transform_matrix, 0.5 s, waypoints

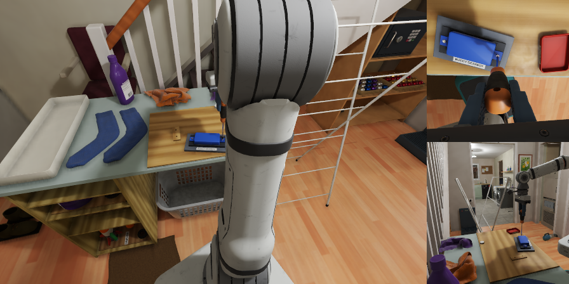R 439 -219 196, -1 0 -100, -25 -97 0, 27. Camera -7 106 568, 60 -38 -70, -53 -85 0
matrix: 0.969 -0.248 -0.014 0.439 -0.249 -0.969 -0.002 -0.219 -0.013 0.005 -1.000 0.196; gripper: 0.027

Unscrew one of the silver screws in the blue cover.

matrix: 0.929 0.370 -0.015 0.440 0.370 -0.929 -0.007 -0.220 -0.016 0.001 -1.000 0.189; gripper: 0.017
